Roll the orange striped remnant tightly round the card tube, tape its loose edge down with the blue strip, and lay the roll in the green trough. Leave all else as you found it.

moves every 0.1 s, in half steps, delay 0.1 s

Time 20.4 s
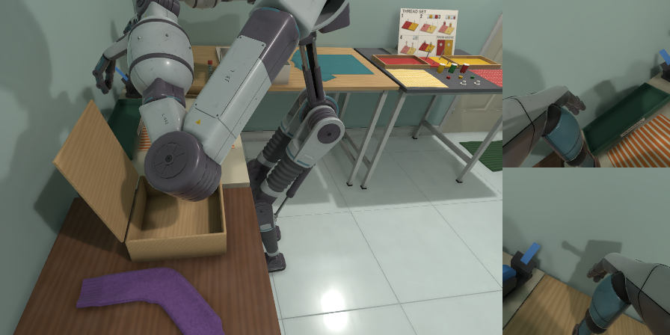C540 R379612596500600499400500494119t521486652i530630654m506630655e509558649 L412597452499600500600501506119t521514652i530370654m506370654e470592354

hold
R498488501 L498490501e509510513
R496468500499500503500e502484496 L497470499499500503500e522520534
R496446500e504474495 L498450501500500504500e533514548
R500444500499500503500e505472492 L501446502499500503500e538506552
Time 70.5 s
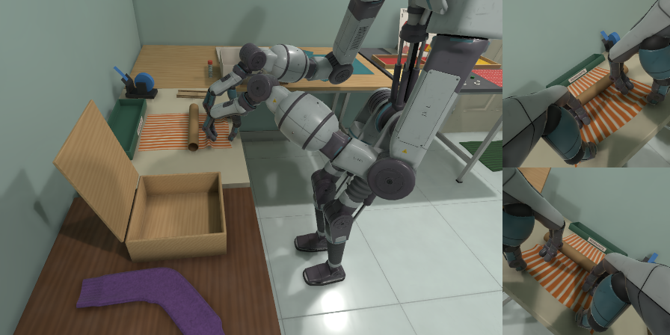C540 R474646504494599491405491471037t522527654i530585655m506585654e601617570 L478646466492599507600509496036t521472654i529417655m506416655e599624395

R492508498t500506500i500494500m500495500 L489508498t500494500i500507500m500506500
R492508498t500506500i500494500m500495500 Li500507500m500506500
R492508498t499507500i500494500m500495500 L492508498t500493500i500507500m500506500
R492508498t499507499i500494500m500495500 L490508499t500493500i500507500m500506500
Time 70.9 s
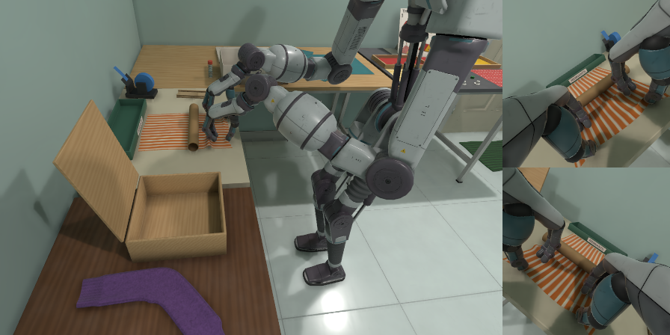C540 R473646503494599491405491471024t522533654i530577655m506578655e599617570 L477646466492599507600509496023t522468654i529426655m506424655e598624395

R493508500t499507499i500494500m500495500 L490508499t499493500i500507500m500506500
R493508500t499507499i500494500m500495500 L490508499t499492499i500507499m500506499
R493506500i500494500m500495500 L492508498t499492499i500507499m500506499
R492506498t499504500i500494500m500495500 L492508498t499492499i501507499m500505500
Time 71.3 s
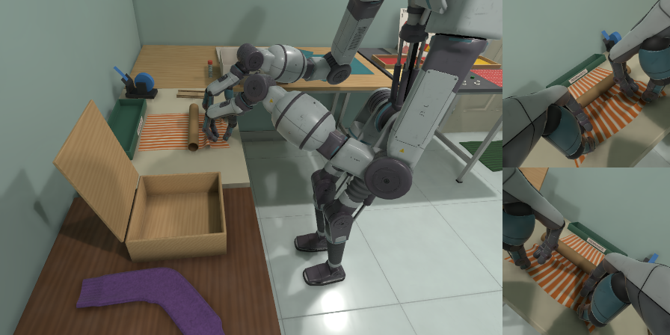C540 R472647504493599491405491471012t522539653i530571655m506573655e599617570 L476646466492599507600509496010t522462654i529434655m506430654e597624395

R492506498t500504500i500494500m500495500 L492506498t499494500m500504500
R493506497t500505500i500493500m500495500 L490506499t499494500i500504500m500504501
R493506497t500505500i500493499m500495500 L490506499t499494500m500505500
R493506500t500505500m500494500 L492506498t500493500m500505500
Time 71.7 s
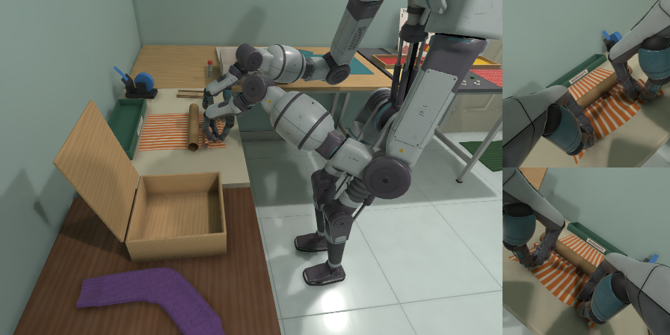C540 R470647503493599491405491471002t522543653i530563655m506567655e598617569 L474646466491599507599509496000t522456654i530438655m506436655e596624395

R493506500t499505500m500494500 L493506497t500493500
R494506499t499506500 L493508497t500493500m500502500
R493506497t499506500 L493508497t500491499
Rt500507500 L494508499t500492497i500505498m500502499
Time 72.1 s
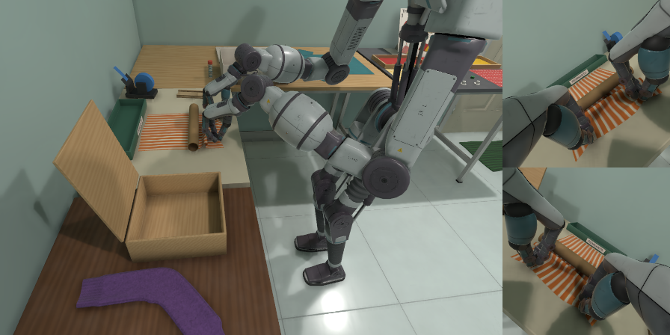C540 R469647503493599491405491471000t521547654i530562655m506561655e597617569 L473646466491599507599509496000t522452655i530437655m506439655e595623395

R494508499t500508499 L494508499t501484494i499511496m500504498
R497506499t500507498i499496499m500499499 Lt502476490i499517493m501507496
R497504499t501516494i499490496m501496497 L497504499t503472489i499519492m501508496
R497494499t502523490i498484493m501493496 L494492499
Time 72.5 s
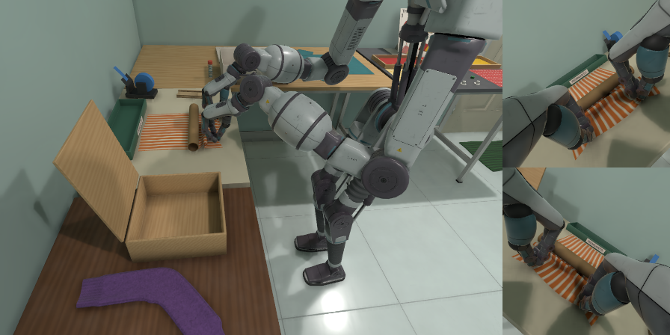C540 R469647503493599491405491471000t521550654i530561655m506560654e596618569 L473647466491599507599509496000t521449653i529437655m506442653e595623395

R494480499t503527489i499482493m501492496 L492480498
R494472499 L492472498
R494476499t505528489 L494476499
R497488499 L499486498
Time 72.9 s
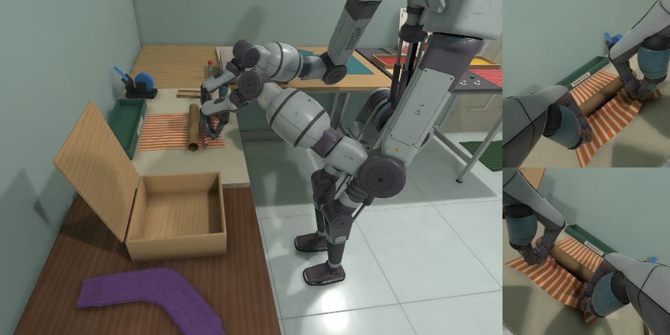C540 R468642503493599491405490471000t518549654i525561654m506559654e594617569 L471642465491599507599509496000t519450654i525437655m506442653e593623396

Lt502499500i504501500m500494501
Li504499500
Li504499500
hold
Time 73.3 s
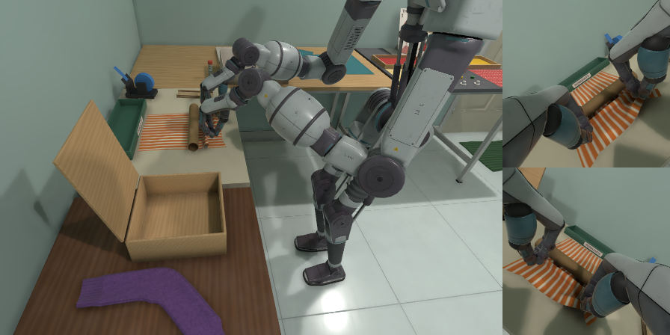C540 R467642503493599491405491471000t518549654i526561654m506559654e593617569 L471641465491599507599509496000t521450654i530435655m506437654e593623396

Lt501496499i500502499
Lt501497499
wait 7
Li500502499
hold
hold
hold
L504500502t500500499i500499500m500498500
L508498502t500511501i500489502m499488501
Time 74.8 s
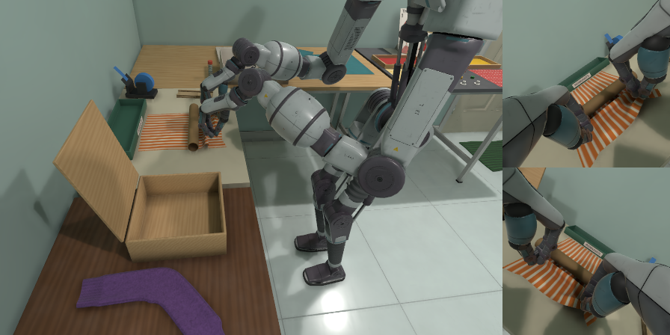C540 R467642503493599491405491471000t518549654i526561654m506559654e594617569 L471641465491599507599509496000t521449653i530434655m506436655e593623396

L514496503t501520500i500482501m500482500e507498493
L518496503t501524500i500480500m500476501
L520496501t500518499i500485499m500484499
L521498503i500490499m500490500
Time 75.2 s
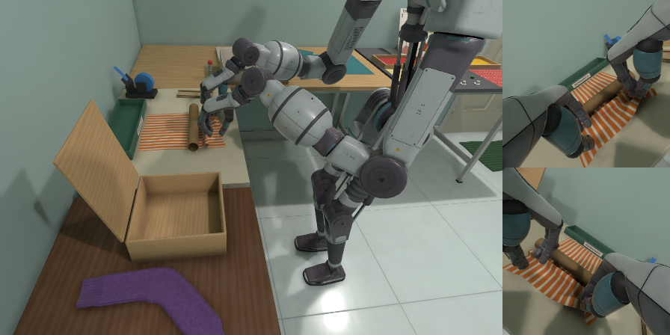C540 R467642503493599491405490471000t518549654i526561654m506559654e594617569 L474640466491599507599510496033t522469653i530416656m506415655e595623395

L517496504t500504500
R500498500 L511498502m500498500
L506500501
hold
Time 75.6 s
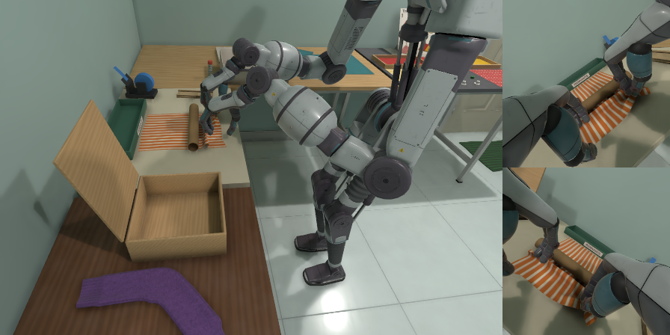C540 R468642503493599491405491471000t518549654i526561654m506559654e594617569 L477640466491599507599510496046t521476653i530409655m506409655e597623394

hold
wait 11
L494506499
L489512498
L482518497
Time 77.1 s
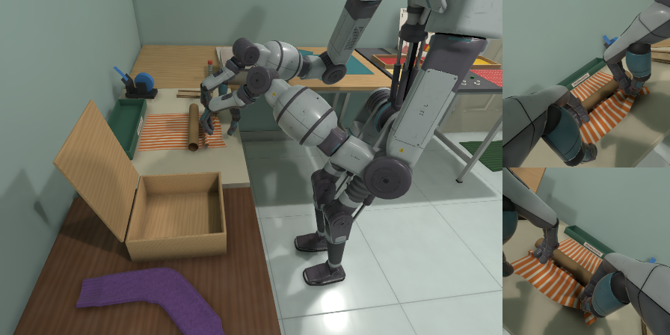C540 R468642503493599491405491471000t518549654i526561654m506559654e594617569 L476641466491599507599509496047t521476653i530409655m506409655e596623395

L477522498
L482524497
L489522498
L497516499
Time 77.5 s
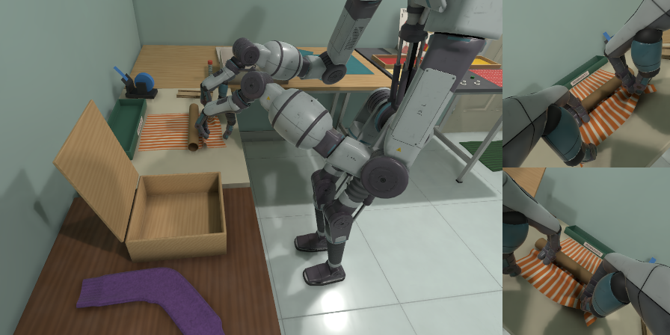C540 R467642503493599491405491471000t518549654i526561654m506559654e594617569 L473646466491599507599509496047t521476653i530409655m506409655e595623395

L500512500
hold
hold
hold
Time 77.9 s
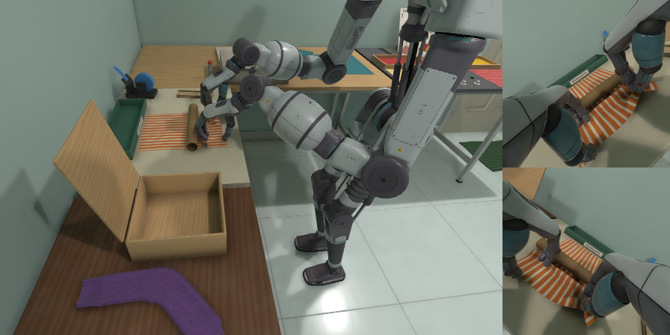C540 R468642503493599491405491471000t518549654i526561654m506559654e594617569 L473646466491599507599509496046t521475653i530409655m506409655e595623395

hold
L497508499t500499500i500503500m500502500
L494506499t500495500i500506500m500505500
L494506499t500495500i500506500
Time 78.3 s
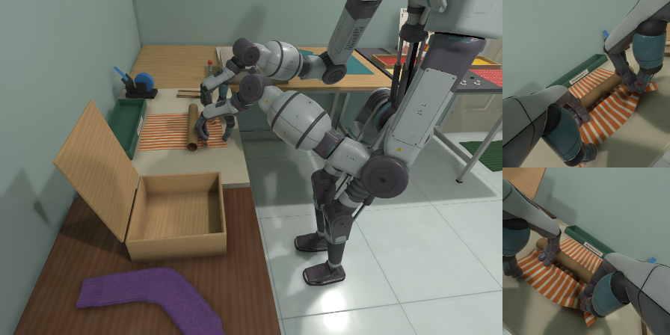C540 R468642503493599491405491471000t518549654i526561654m506559654e594617569 L472646466492599507600508496044t521475653i530411655m506410655e594623395

L492506498i500506500m500505500
L492506498t500495500i500506500m500505500
L492506498i500506500m500505500
L493508497t500495500i500506500m500505500
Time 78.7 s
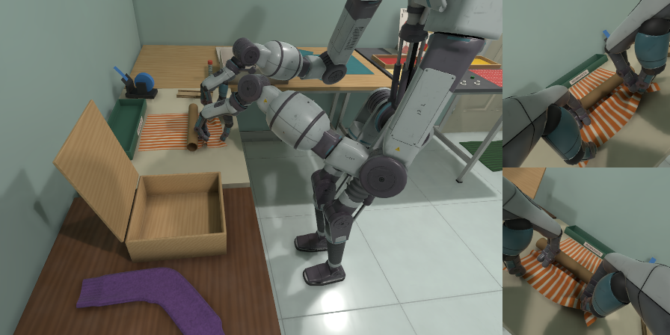C540 R468642503493599491405491471000t518549654i526561654m506559654e594617569 L471646466492599508600509496034t522472653i530419655m506417655e594623395

L493508497t500495500i500506500m500505500
L493508497t500494500i500507500m500505500
L491508497t500494500i500507500m500505500
L491508497t499493500i500507500m500505500
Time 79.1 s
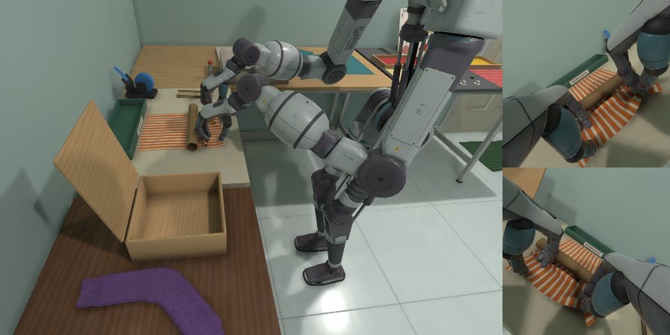C540 R468642503493599491405491471000t518549654i526561654m506559654e594617569 L470646465492599508600509496022t522468654i530428655m506424655e593623395

L492508498t499493500i500507500m500505500
L493508497t499493500i500507500m500505500
L493508497t499493499i500507499m500505500
L493508497t499492499i500507499m500505500
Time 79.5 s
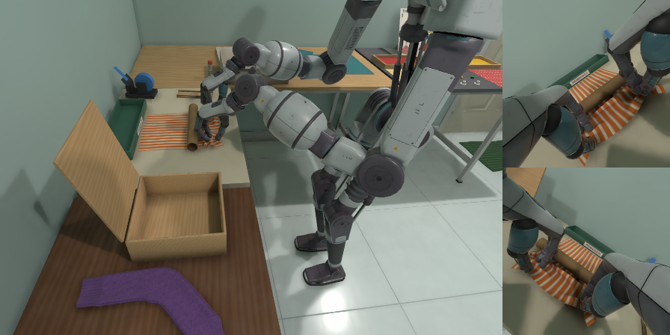C540 R468642503493599491405491471000t518549654i526561654m506559654e594617569 L469646465492599508600509496008t522461654i530436655m506430655e592623396

L493508497t499493499m500505500
L493506497t500494500m500505500
L493506497t500495500m500505500
L493506497t499495500m500506500
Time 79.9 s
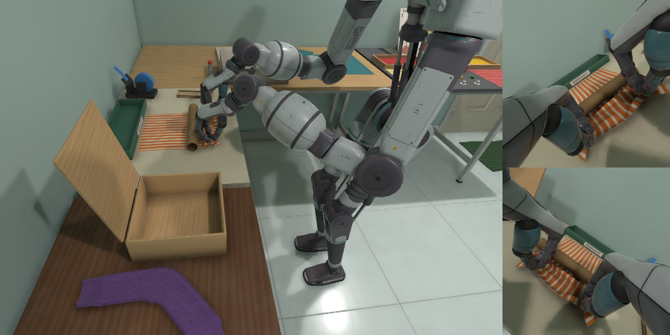C540 R468641503493599491405491471000t518549654i526561654m506559654e594617569 L468646465491599508599509496000t522456654i530439654m506436655e591623396

L493506497t499494500
Lt499493500
L496506498t499493499
Lt500491499
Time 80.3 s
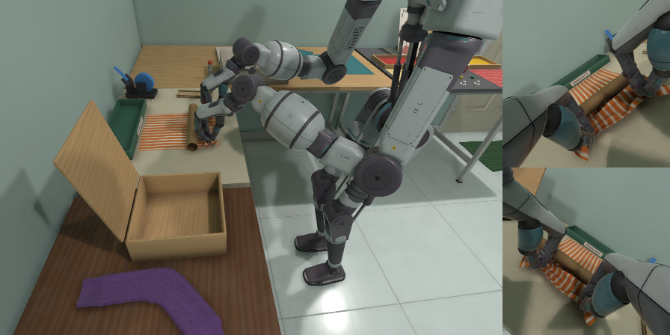C540 R468641503493599491405491471000t518549654i526561654m506559654e594617569 L467646465491599508599509496000t522452654i530438655m506439655e591622396

L496502498t500491497i499505498m500503498
L494492499t501483494i499511496m500506497
L493480500t502475489i499517493m501509495
L494472499t503473489i499519492m501509495
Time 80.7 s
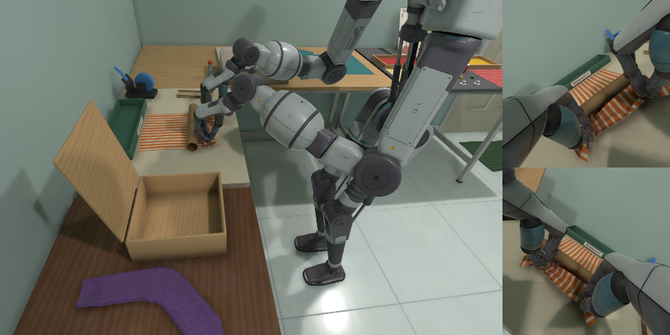C540 R467642503493599491405491471000t518549654i526561654m506559654e594617569 L466645465491599507599509496000t522450654i531438655m505439655e589622396

L496476498i497518492
hold
L500496500
Li495516493e496500493
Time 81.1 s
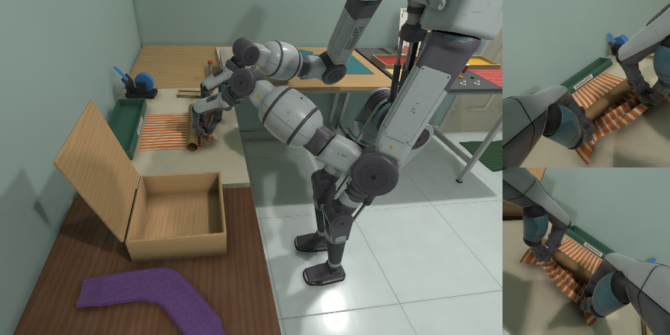C540 R467641503493599491405491471000t518549654i526561654m506559654e594617569 L465641464491599507599509496000t522448653i535440654m505440654e588622396

hold
L500502500i493514494
hold
Li496516493
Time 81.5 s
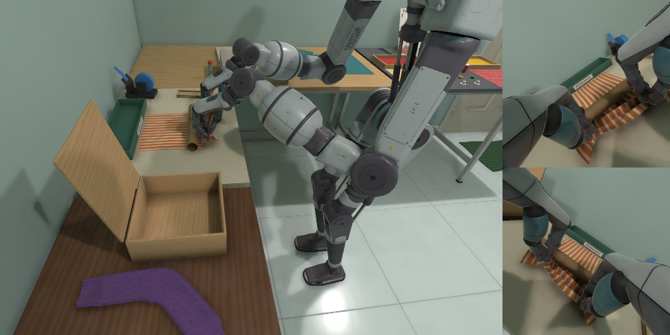C540 R467641503493599491405490471000t518549654i526561654m506560654e593617569 L465641465491599507599510496000t520448653i527437655m505440654e587622395

hold
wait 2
R489488498 L499488498
R475476497 L494476499
R459464495 L487464499e470488486
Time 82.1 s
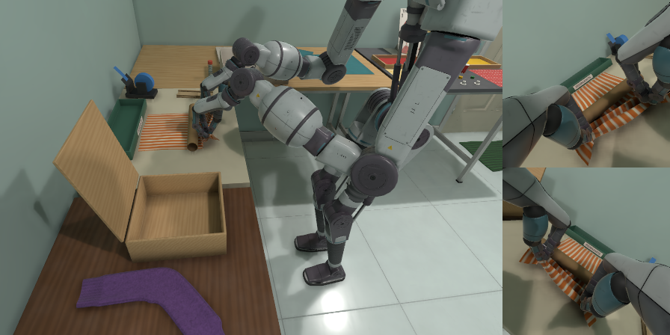C540 R466640503493599491405490471000t518549654i526561654m506560654e591617569 L465640464491599507599509496000t520449653i526437655m505440654e587622395

R448466493 L477466498e456482476
R430476491 L450476492e436476475
R419494488 L427492490e432478491
R414508489 L416506488e436480503
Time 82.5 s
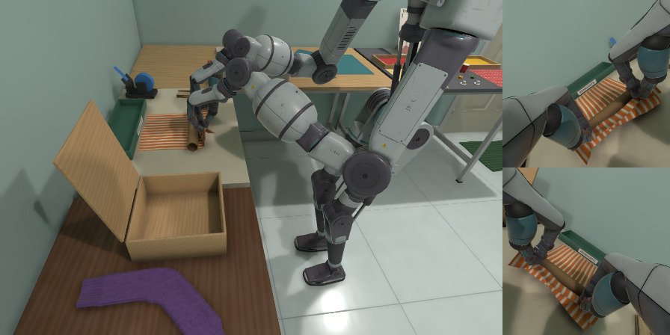C540 R452634501493599491405491471000t518549654i526561654m506560654e576616565 L456634463491599507599509496000t520449653i526437655m505440654e575618392

R421514492 L422516490e449484509
R449524495 L448526493
R475526497 L473526496
R492518498 L492516498
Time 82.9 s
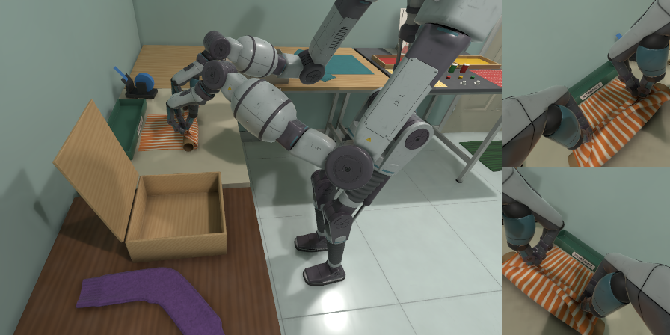C540 R440637499493599491405491471000t518550653i526562654m506560654e567615561 L444637462491599507599509496000t520449653i526437655m505440654e567615393

hold
hold
hold
hold
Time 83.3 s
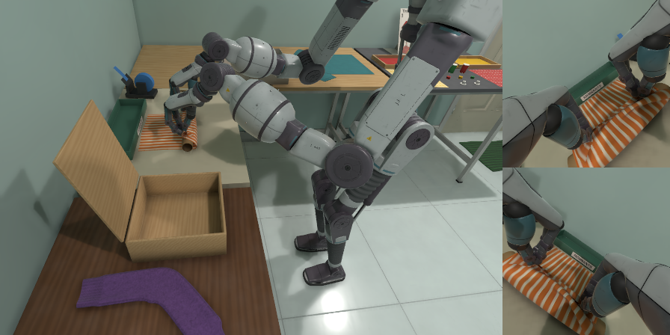C540 R439637499493599491405490471000t518551653i526562654m506560654e567615561 L444637462491599508599510496000t520449653i526437655m505440654e567615393

R503516501
hold
hold
hold
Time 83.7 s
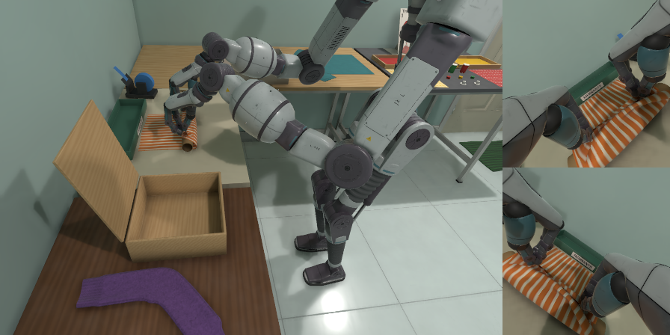C540 R440637499493599491405490471000t518551653i526562654m506560654e567615561 L444637462491599508599510496000t520449653i526437655m505440654e567615393

hold
hold
hold
R497502499 L497500499
R490492499 L490490499
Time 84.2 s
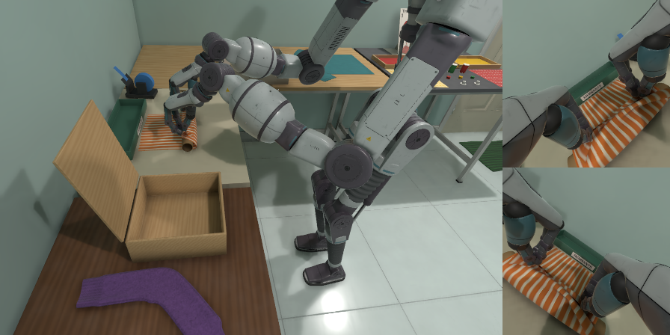C540 R440637499493599491405491471000t518550653i526562654m506560654e567616561 L444637462491599507599509496000t520449653i526437655m505440654e567615393

R475494497 L475492497e471482485
R465500497 L463500495e458470472
R471518495 L471518492e471478478
R486528497 L485528495e491494494
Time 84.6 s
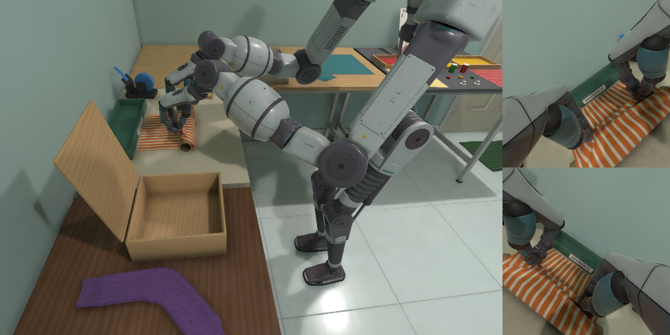C540 R434637499493599491405491471000t518550653i526562654m506560654e562614559 L438636461491599507599510496000t520449653i526437655m505440654e560611390

R497522499 L497522499
hold
hold
hold
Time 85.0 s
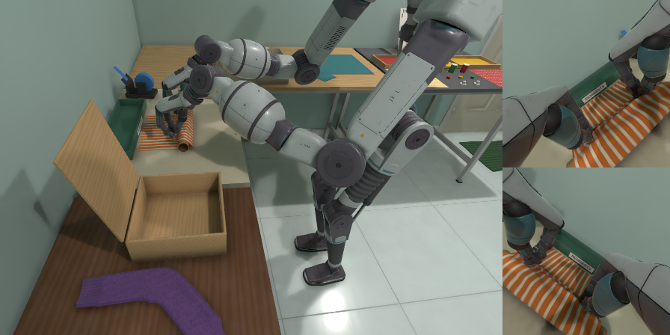C540 R433640498493599491405490471000t518550653i526562654m506560654e562615558 L437639461491599507599510495000t520449653i526437655m505440654e561611390

hold
hold
L501504502
R503504501 L501506502
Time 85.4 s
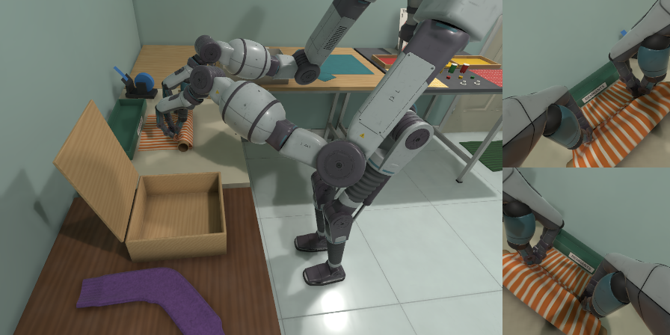C540 R433640498493599491405490471000t518550653i526562654m506560654e562615558 L437640461491599507599510496000t520449653i526437655m505440654e561611390

hold
R500504500
hold
hold
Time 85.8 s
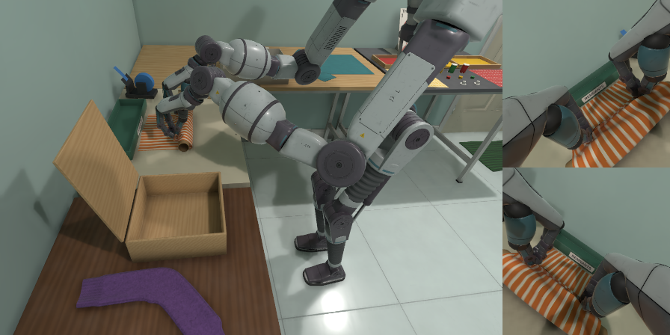C540 R433640498493599491405490471000t518550653i526562654m506560654e562615558 L437640461491599507599510496000t520449653i526437655m505440654e561611390

hold
L487488499t504478491i502516494m502505497
L475474497t503492496i503503498m501496499
L472458497t502508499i503490500m501485500
L484456498500498500500t502512500i502489499m500488499
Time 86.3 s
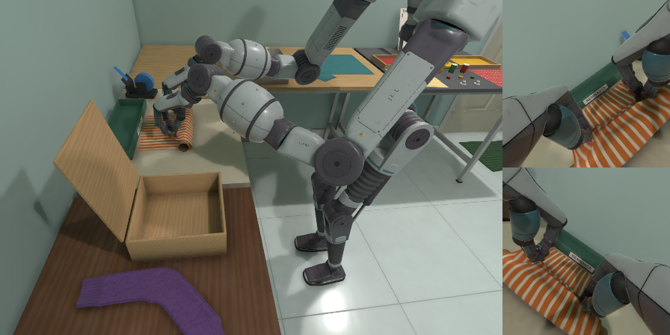C540 R433640498493599491405490471000t518550653i526562654m506560654e562615558 L434636461491599507599510496000t519450653i528438655m506437654e557610390

L516454502501494509500t502515501i501485500m500485500
L545458511500488519500t500509501i501489500m500492501
L570474519499484524500m500496501
L579488527498484530500e589540512
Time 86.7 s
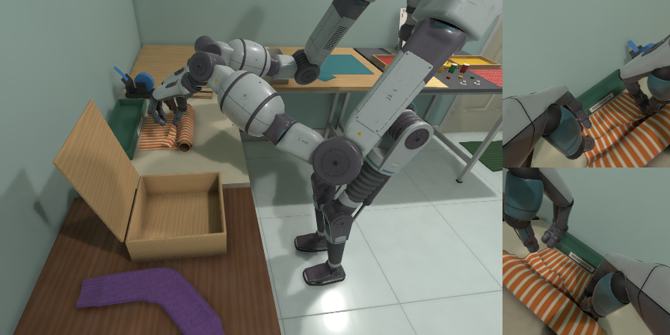C540 R433641498493599491405491471000t518550653i526562654m506560654e562615558 L438627462482598507598518501021t521463653i530423655m506421654e564613391

L584514538496484531500e602542518
L582536547496486531500t500499500
L576544548497488528500e597534525
L566536540497490525500e565516501
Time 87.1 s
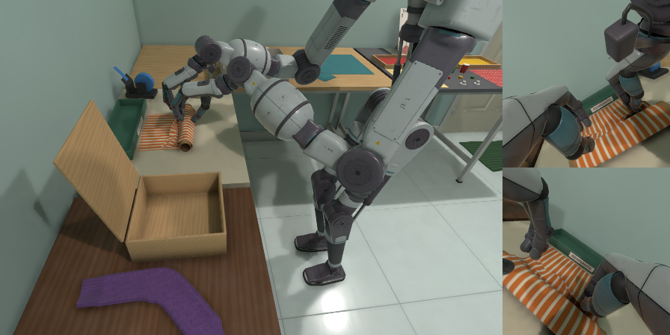C540 R433641498493599491405491471000t518550653i526562654m506560654e562615558 L453630469461592503592538511021t521463653i530422654m506422655e585621396

L541522523498494516500e528504489
hold
hold
R500502500
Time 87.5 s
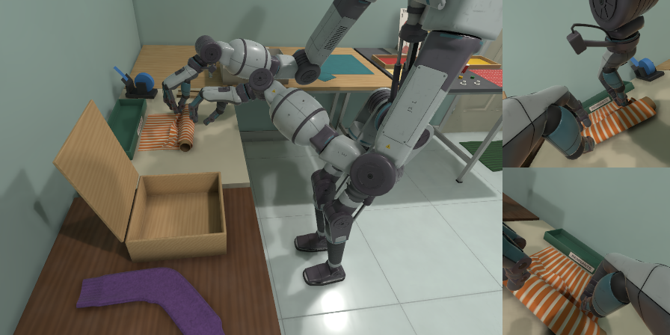C540 R433640498493599491405491471000t518550653i526562654m506560654e562615558 L460634473453588500587547514020t521462653i530422654m506422655e588622394

hold
hold
hold
L500498500
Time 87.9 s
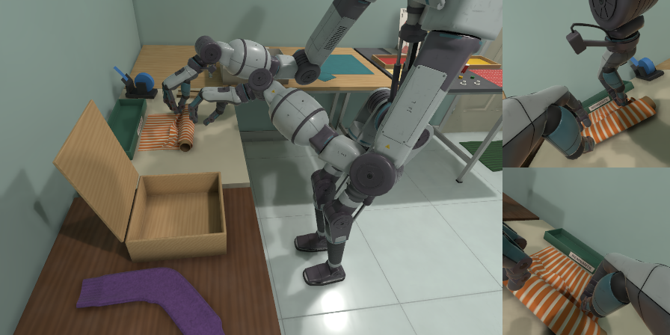C540 R433640498493599491405491471000t518550653i526562654m506560654e562615558 L460634473453588500587547514020t521462653i530422654m506422655e588622394

hold
hold
hold
Lt505498500i500494501m500499500
Lt534484496i502468501m500485504
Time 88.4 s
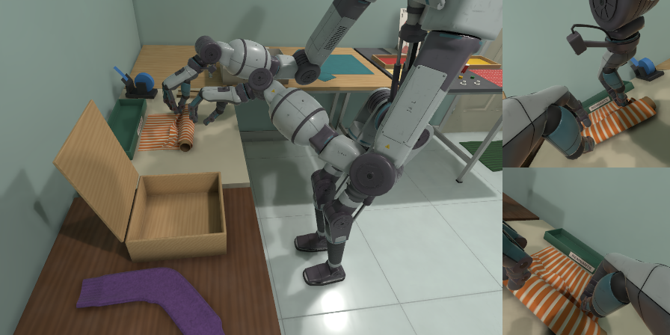C540 R433640498493599491405491471000t518550653i526562654m506560654e562615558 L460633473453588500587547514021t522462653i530421655m506422655e588622394

Lt557462482i504432489m499446505
Lt558441462i506423476m500411488
Lt529432448i506435466m501415475
Lt497442453i504467476m501448474
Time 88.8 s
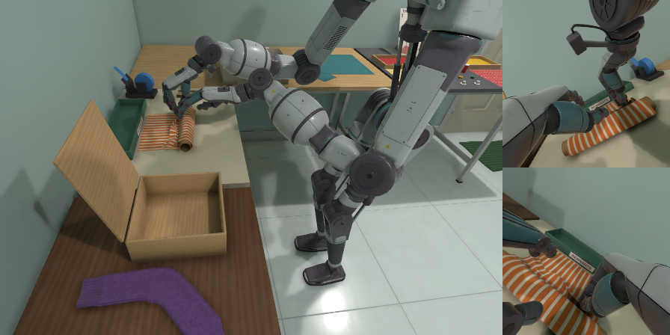C540 R433640498493599491405491471000t518550653i526562654m506560654e562615558 L460633473453588500587547514048t589407620i536340635m506338649e588622394

Lt485465471i502485486m501479484
Lt491488490i501493493m500490490
Lt492496500i500496496m500491490
Lt519511500
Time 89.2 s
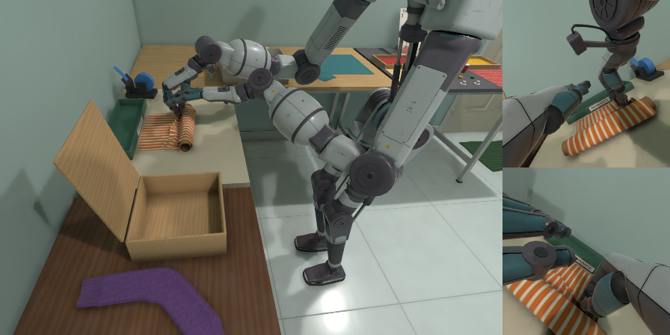C540 R433640498493599491405491471000t518550653i526562654m506560654e562615558 L460633473453588500587547514035t576374592i538323620m506314630e588622394

Lt522513499
Lt522512498m500499499
Lt521514497
Lt520515496
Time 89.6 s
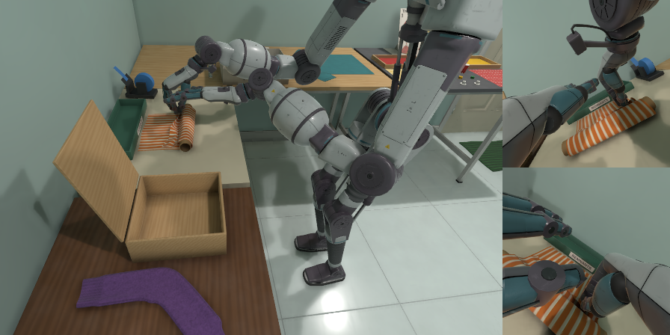C540 R433640498493599491405491471000t518550653i526562654m506560654e562615558 L460633473453588500587547514050t600387591i537323620m506310625e588622394

Lt519515496
Lt517516495
Lt516517495
Lt513515495
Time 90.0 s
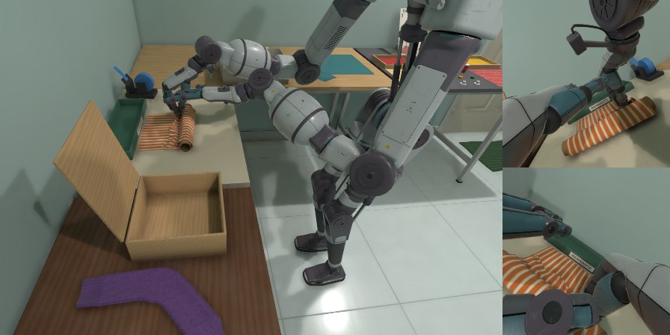C540 R433640498493599491405491471000t518550653i526562654m506560654e562615558 L460633473453588500587547514072t625409585i537323620m506310626e588622394

Lt512515495
Lt512516494
Lt512519493
Lt511519493
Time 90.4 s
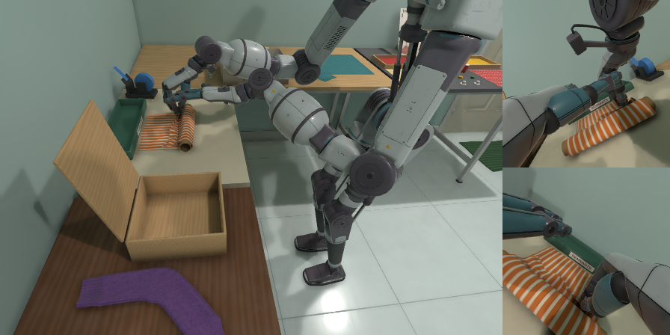C540 R433640498493599491405491471000t518550653i526562654m506560654e562615558 L460633473453588500587547514089t638426579i537323620m506310626e588622394

L500510504t509517494
L501526513t507516494
L503548527t507518492
L505566537t507522490e511508528
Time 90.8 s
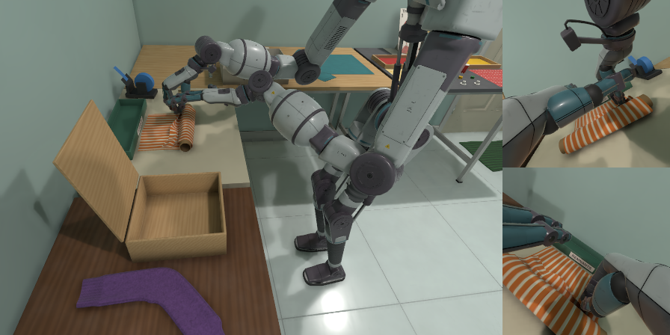C540 R433640498493599491405491471000t518550653i526562654m506560654e562615558 L460638475453588500587547514110t648447571i537323620m506310626e589623397

L504578540t506522490e510506530
L502580537t504522490e508506528
L501572528t503521490e506504525
L502562518t502522489
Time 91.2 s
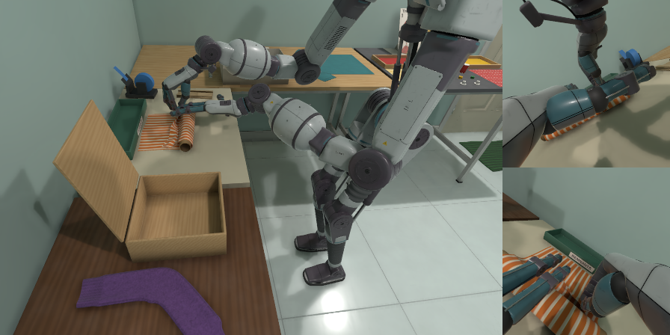C540 R433641498493599491405491471000t518550653i526562654m506560654e562615558 L461654483453588500587547514119t654473559i537323620m506310626e591624403

L498544511t501518491
L499532506
R503500501 L507520503
R510500501 L517510501
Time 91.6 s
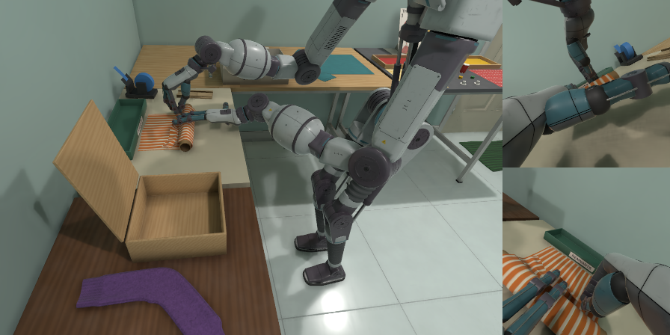C540 R433640498493599491405491471000t518550653i526562654m506560654e562615558 L461661485453588500587547514119t655490550i537322618m506310626e592624405

R518500503 L530504502
R524500504 L544502505e530504490
R527498504 L551500505e533504488
R528496503 L551500505e537504491
